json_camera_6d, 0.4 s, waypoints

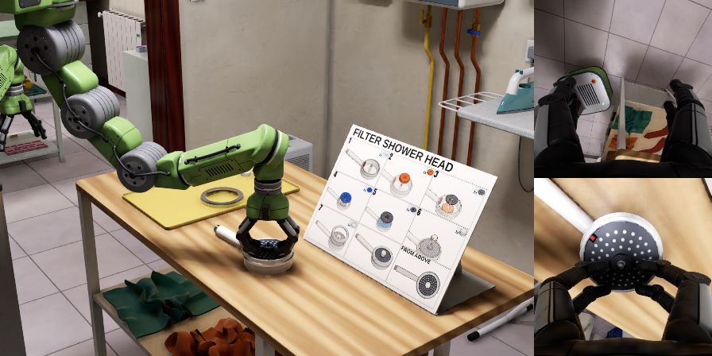R 2 166 1622, 0 93 38, 99 4 -11, 34, tips 18 -25 131, 18 25 131, -18 24 130, -18 -25 131. L -771 -118 2264, 0 93 38, 64 -29 71, 126, tips 18 74 147, 18 -74 147, -18 -74 147, -18 74 147. Base. Camera 806, 0 -93 -38
{"right": {"position": [0.002, 0.166, 1.622], "rotation": [0.112, -0.376, 0.920, 0.994, 0.040, -0.105], "gripper": 0.034, "thumb": [0.018, -0.025, 0.131], "index": [0.018, 0.025, 0.131], "middle": [-0.018, 0.024, 0.130], "ring": [-0.018, -0.025, 0.131]}, "left": {"position": [-0.771, -0.118, 2.264], "rotation": [-0.772, -0.238, 0.589, 0.635, -0.292, 0.715], "gripper": 0.126, "thumb": [0.018, 0.074, 0.147], "index": [0.018, -0.074, 0.147], "middle": [-0.018, -0.074, 0.147], "ring": [-0.018, 0.074, 0.147]}, "base": [0.000, 0.000, 0.000]}

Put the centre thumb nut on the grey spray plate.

{"right": {"position": [0.002, 0.139, 1.611], "rotation": [0.112, -0.376, 0.920, 0.994, 0.040, -0.105], "gripper": 0.034, "thumb": [0.018, -0.025, 0.131], "index": [0.018, 0.025, 0.130], "middle": [-0.018, 0.024, 0.130], "ring": [-0.018, -0.025, 0.131]}, "left": {"position": [-0.771, -0.118, 2.264], "rotation": [-0.772, -0.238, 0.589, 0.635, -0.291, 0.716], "gripper": 0.126, "thumb": [0.018, 0.074, 0.147], "index": [0.018, -0.074, 0.147], "middle": [-0.018, -0.074, 0.147], "ring": [-0.018, 0.074, 0.147]}, "base": [0.000, 0.000, 0.000]}
